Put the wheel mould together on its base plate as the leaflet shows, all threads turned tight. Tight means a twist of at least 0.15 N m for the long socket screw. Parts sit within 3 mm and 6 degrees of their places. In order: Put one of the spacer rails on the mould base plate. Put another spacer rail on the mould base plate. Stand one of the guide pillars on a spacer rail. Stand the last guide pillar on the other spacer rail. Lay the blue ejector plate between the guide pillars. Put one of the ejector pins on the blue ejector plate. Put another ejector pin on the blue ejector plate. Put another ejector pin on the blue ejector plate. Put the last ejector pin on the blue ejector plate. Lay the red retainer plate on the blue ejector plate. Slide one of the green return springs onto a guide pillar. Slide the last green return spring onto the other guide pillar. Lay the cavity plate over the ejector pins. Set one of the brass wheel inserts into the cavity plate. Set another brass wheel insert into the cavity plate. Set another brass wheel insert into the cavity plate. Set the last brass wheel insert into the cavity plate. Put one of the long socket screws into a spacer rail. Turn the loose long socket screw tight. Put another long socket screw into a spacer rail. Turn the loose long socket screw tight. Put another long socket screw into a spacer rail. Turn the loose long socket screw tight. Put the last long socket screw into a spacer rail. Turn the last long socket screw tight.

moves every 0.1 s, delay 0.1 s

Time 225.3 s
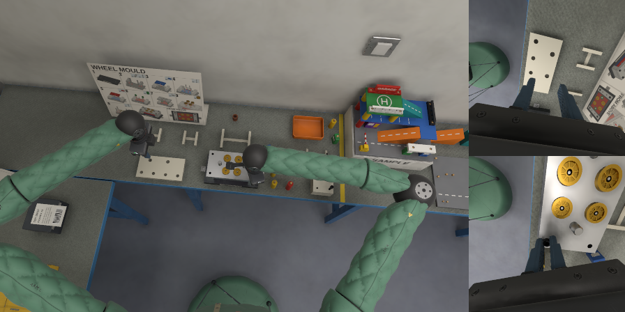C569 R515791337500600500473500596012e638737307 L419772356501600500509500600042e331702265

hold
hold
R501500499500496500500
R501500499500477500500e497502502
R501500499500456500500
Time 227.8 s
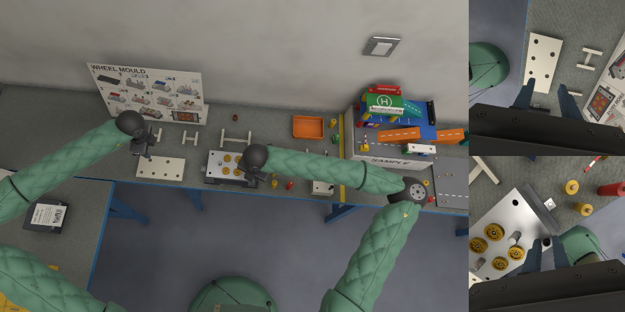C569 R515791337500600500593500462020e637746308 L419773356501600500509500600042e331702265

R501499499500442500500e497507502
R500499499500443500500
R500499499500442500500e498506502
R501499499500445500500
R501499499500466500500
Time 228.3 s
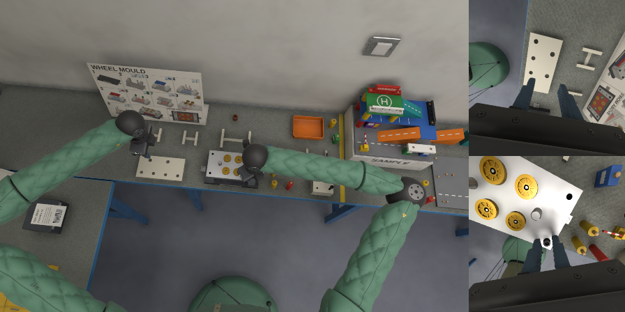C569 R515791337501600500579499562020e637748309 L419772356501600500509500600042e331702265

hold
R501498499500498501500
R501498499
hold
R501499499500500500480
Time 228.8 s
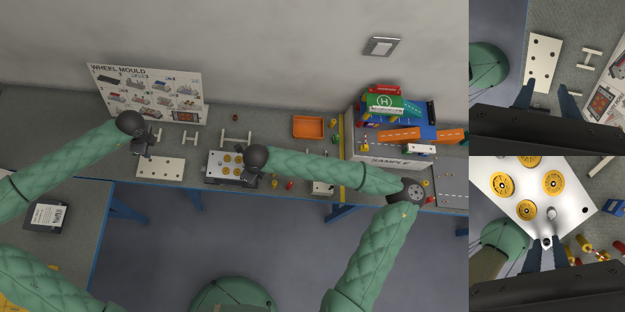C569 R515791337500600500556500583020e637749308 L419773356501600500509500600042e331702265

hold
hold
hold
R501498499500504500500
R501498499500523500500
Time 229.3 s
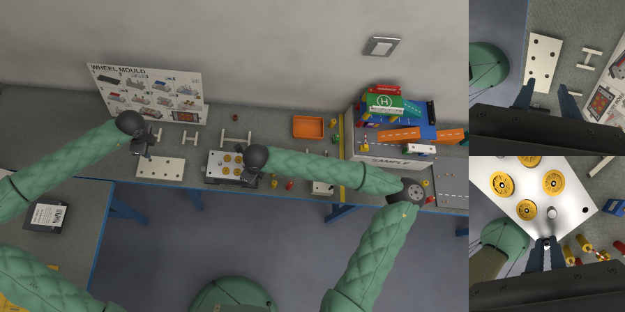C569 R515791337500600500557500582012e637749308 L419772356501600500509500600042e331702265

R501498499500544500500
R501498499500555500500e497497501
R501497499500557500500
R501497499501557500500
R501497499501559500500
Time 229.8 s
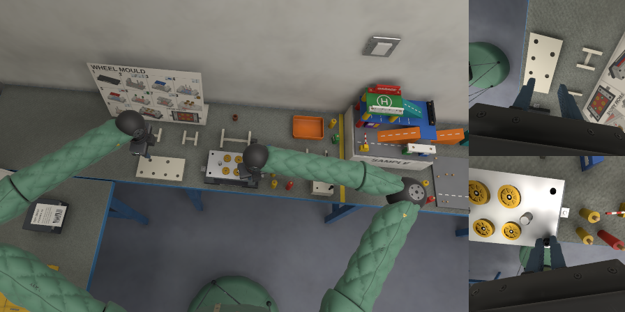C569 R515791337500600500599500513012e637748308 L419773356501600500509500600042e331702265

R501497499500557500500e499497501
R501497499500557500500
R501497499500558500500
R501497499500557500500e499497501
R501497499500557500500
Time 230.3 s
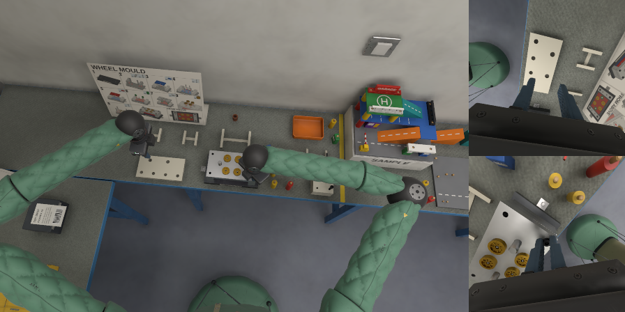C569 R515791337500600500562500421012e637747308 L419772356501600500509500600042e331702265

R501497499500558500500
R501497499500558500500
R501497499500558500500e499496501
R501496499500558500500
R501496499500559500500
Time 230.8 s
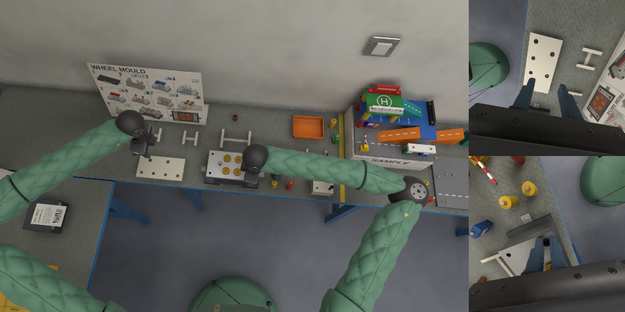C569 R515791337500600500464500407012e637745308 L419772356501600500509500600042e331702265

R501496499500558500500
R501496499500558500500e499497501
R501496499500557500500e498495501
R501496499501559500500e498496501
R501496499501559500500e499499501
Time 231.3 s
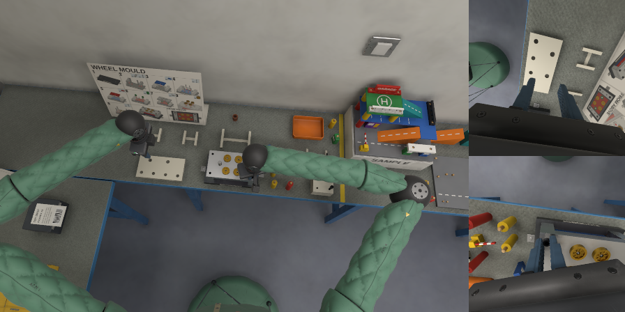C569 R515791337500600500401500485012e637742308 L419773356501600500509500600042e331701265

R501496499500557500500e499498501
R501496499500557501500e500497500
R501496499501557500500e499498501
R501496499501557500500e499498501
R501496499500553500500e499497501
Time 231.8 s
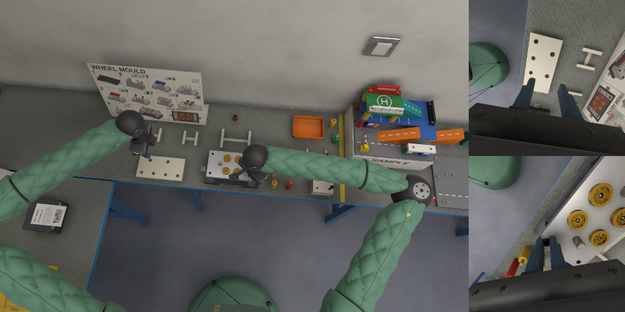C569 R515791337501600500436500577012e638740308 L419772356501600500509500600042e331702265

R501496499500535501500e497498501
R501496499500514500500
hold
hold
R501496499500500500510
R501496499500500500508
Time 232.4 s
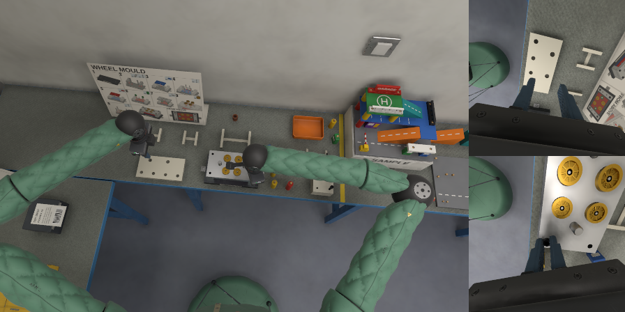C569 R515791337500600500473500596012e638739307 L419772356501600500509500600042e331702265

hold
hold
R501499499500496500500
R501500499500477500500
R501500499500456500500
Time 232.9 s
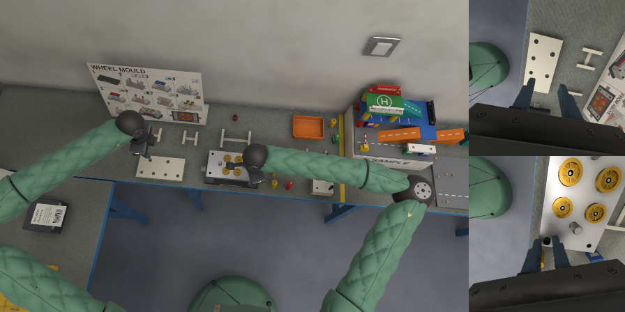C569 R515790337500600500468500595020e638739307 L419772356501600500509500600042e331702265

R501500499500445500500e498507502
R501499499500443500500
R500498499500443500500
R500498499500442500500e499508502
R501499499500442500500
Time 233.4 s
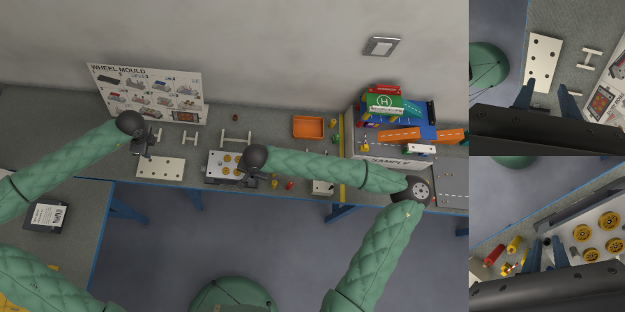C569 R515790337500600500403500526020e638742308 L419772356501600500509500600042e331702265

R501499499500442500500e497505502
R501499499500442500500
R501498499500442500500
R501499499500442500500e497505502
R501499499500443500500
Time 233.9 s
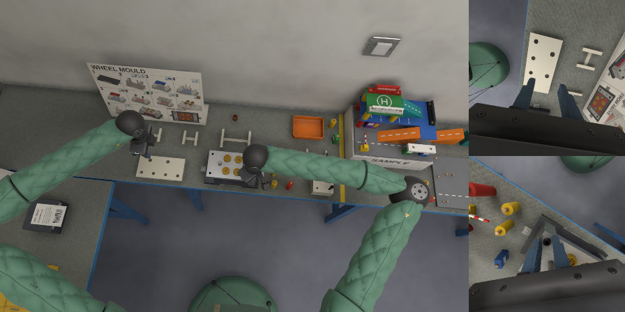C569 R515790337500600500429500429020e638744308 L419772356501600500509500600042e331702265

R501499499500442500500
R501499499500442500500e497506502
R501499499500442500500
R501499499500442500500
R501499499500443500500e497505502
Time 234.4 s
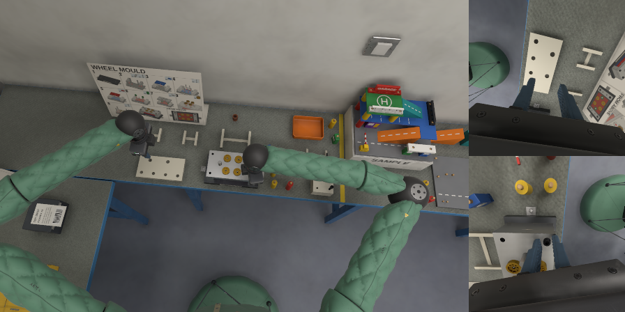C569 R515790337500600500526500403020e638745308 L419773356501600500509500600042e331702265

R501499499500443500500
R500498499500441500500
R500499499500443500500e498505502
R501498499500442500500
R501499499500441500500
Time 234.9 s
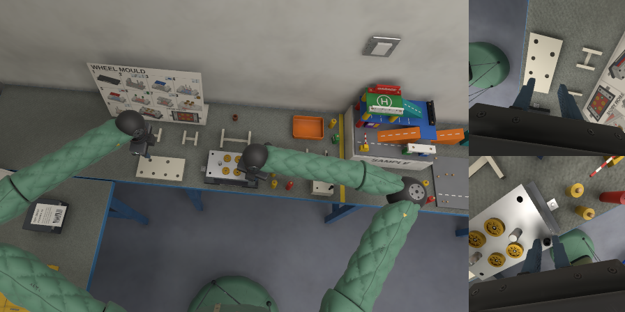C569 R515791337500600500596500472020e637747308 L419772356501600500509500600042e331702265

R501499499500442500500e497507502
R501499499500443500500
R501499499500442501500e499505501
R501499499500445501500
R501498499500466500500
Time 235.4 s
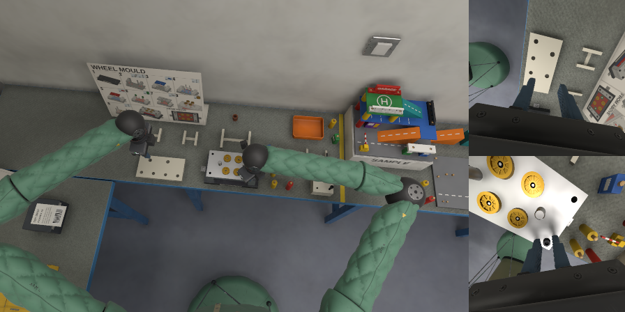C569 R515791337500600500572500569020e637749308 L419772356501600500509500600042e331702265

R501499499500487500500
hold
hold
R501498499500500500480
hold
hold
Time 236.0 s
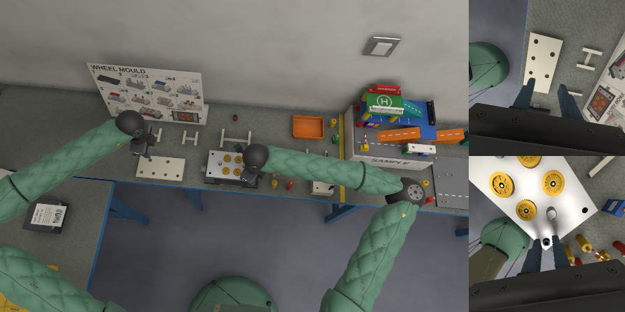C569 R515791337500600500556500583020e637749308 L419772356501600500509500600042e331701265

hold
R501499499501504500500
R501499499501523500500
R501499499500544500500e499500502
R501498499500556500500
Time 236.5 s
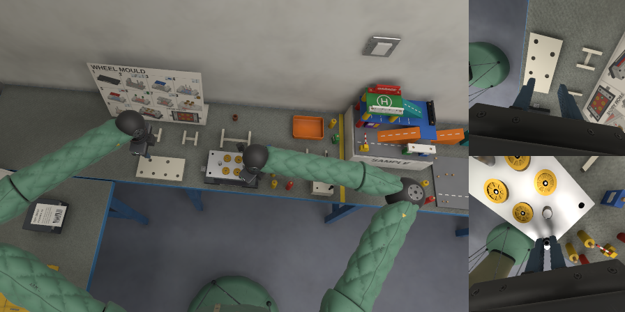C569 R515791337500600500573500569011e637749308 L419772356501600500509500600042e331701265

R501498499500558500500e498497501
R501498500501558500500
R501498500501557500500
R501497500500558500500e499498501
R501497500500558500500
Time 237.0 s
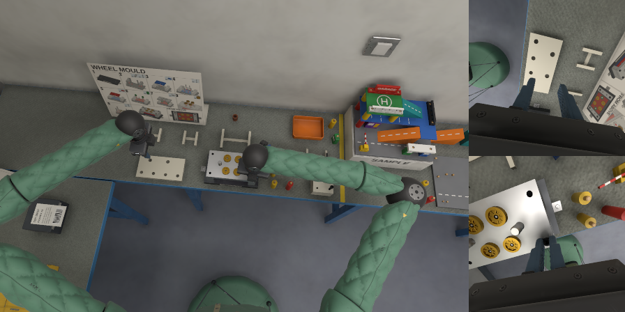C569 R515791337500600500596500472011e637748308 L419772356501600500509500600042e331702265

R501497499501557500500
R501497499501558500500e498497501
R501497499500558500500
R501497499500558500500
R501497499500557500500e499497501
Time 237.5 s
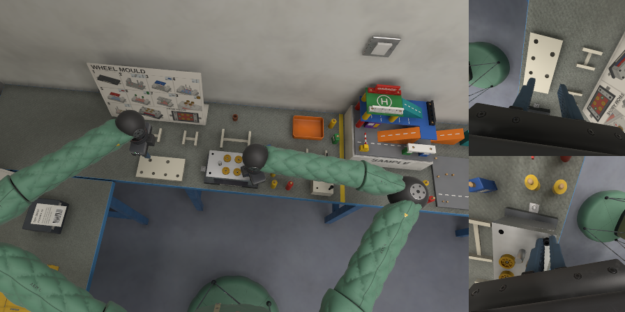C569 R515791337500600500525500403011e637746308 L419773356501600500509500600042e331702265

R501497499500558500500
R502497499500557500500
R501497499500557500500
R501497499500559500500e499498501
R501497499500558500500
